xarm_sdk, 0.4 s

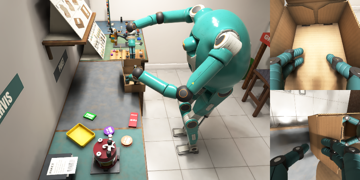R 522 -144 107, -2 47 -88, -5 88 48, 26, tips 0 -22 145, 12 21 146, -12 21 146. L 520 9 22, 11 -68 -73, -99 -3 -12, 50, tips 0 34 145, 12 -33 146, -12 -33 147. Base. Camera 550 1109 838, -3 -77 -63, -100 4 0
right.set_servo_cartesian([522.1, -143.7, 107.4, 151.6, 0.1, -177.0])
right.set_gripper_position(174)
right.move_thumb(0.0, -21.7, 145.1)
right.move_index(11.5, 21.1, 145.9)
right.move_middle(-11.5, 21.2, 146.2)
left.set_servo_cartesian([519.5, 8.8, 22.5, -170.7, -42.7, -94.8])
left.set_gripper_position(336)
left.move_thumb(0.0, 33.8, 145.1)
left.move_index(11.5, -33.1, 146.2)
left.move_middle(-11.5, -33.1, 146.5)
base.move(0.0, 0.0, 0.0)

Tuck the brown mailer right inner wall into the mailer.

right.set_servo_cartesian([520.6, -111.0, 75.9, 148.1, 0.0, -177.4])
right.set_gripper_position(205)
right.move_thumb(0.0, -23.3, 145.5)
right.move_index(11.5, 24.4, 147.1)
right.move_middle(-11.5, 22.6, 146.5)
left.set_servo_cartesian([518.4, 10.1, 15.9, -170.1, -42.0, -95.4])
left.set_gripper_position(360)
left.move_thumb(0.0, 37.0, 145.9)
left.move_index(11.5, -33.2, 146.1)
left.move_middle(-11.5, -32.7, 146.5)
base.move(0.1, 0.0, 0.0)
